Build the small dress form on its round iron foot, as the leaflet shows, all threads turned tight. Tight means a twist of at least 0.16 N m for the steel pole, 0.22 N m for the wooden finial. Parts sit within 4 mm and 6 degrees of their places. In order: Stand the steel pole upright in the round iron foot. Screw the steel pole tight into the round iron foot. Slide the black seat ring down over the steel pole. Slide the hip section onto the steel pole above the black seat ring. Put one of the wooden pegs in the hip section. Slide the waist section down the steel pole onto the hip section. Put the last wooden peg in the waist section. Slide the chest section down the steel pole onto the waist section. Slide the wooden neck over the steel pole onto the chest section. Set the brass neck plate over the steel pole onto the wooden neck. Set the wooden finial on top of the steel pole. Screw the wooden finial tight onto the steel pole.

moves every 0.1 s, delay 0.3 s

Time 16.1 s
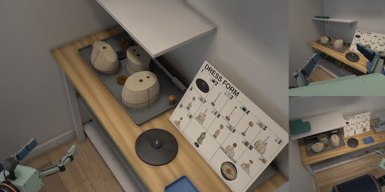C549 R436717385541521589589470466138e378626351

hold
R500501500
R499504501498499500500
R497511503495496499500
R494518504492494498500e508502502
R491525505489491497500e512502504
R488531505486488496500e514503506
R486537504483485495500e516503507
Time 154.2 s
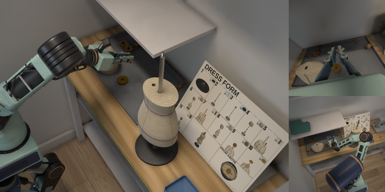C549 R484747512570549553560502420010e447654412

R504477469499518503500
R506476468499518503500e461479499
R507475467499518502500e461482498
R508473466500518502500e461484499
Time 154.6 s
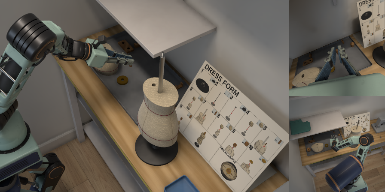C549 R485738498579552532536502407010e431641413

R507473466500518502500e465487497
R508471465499518503500e474493493
R509471465499518503500e487498487
R510470464499518502500e496501484
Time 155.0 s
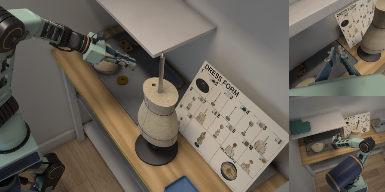C549 R487727483583555509510502400010e413633411

R511469463500518502500
R511468462500518502500
R511469462500517502500
R509474469500514501500
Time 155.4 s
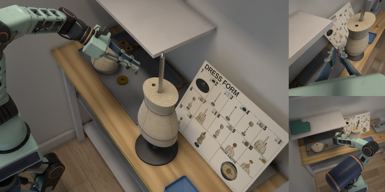C549 R491715466580559487483500401010e407632405

R508479476500511500500
R506485484500508500500
R504490489500505500500
R503495494
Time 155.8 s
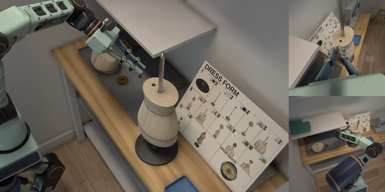C549 R495703451572562469461500408010e407633398

R502498498500501500500
hold
hold
hold
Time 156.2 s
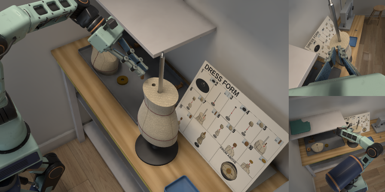C549 R497699447570562465455500410010e407633397

hold
R500500500
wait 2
R509500495
R518500490
R521501490
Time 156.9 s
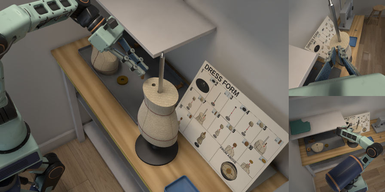C549 R497699447570562465455500411010e406633397

R518501491
R511502495
R505504498
R501505499
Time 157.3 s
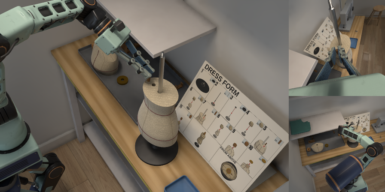C549 R503699444570562464455500411010e408633397

R500506500
R500507500
R500507500
hold
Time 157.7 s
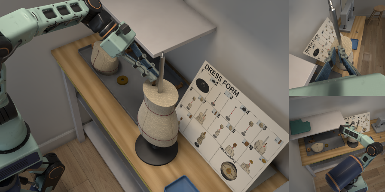C549 R506701442570562465455500411010e409634397

R500501500
hold
hold
R500503500
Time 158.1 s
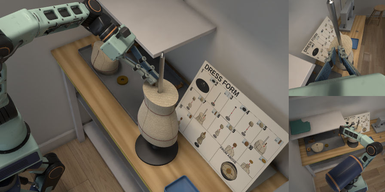C549 R506703442570562465455500411010e410634398

R500506500
R500507500
R499507500500500500516
hold
R500502500
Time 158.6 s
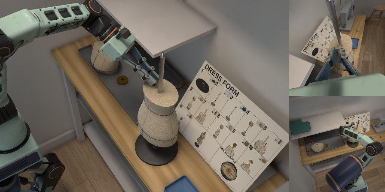C549 R506705442570562465455500411010e410634398

hold
R499499501
R491494506500498500500
R482491511499495500511
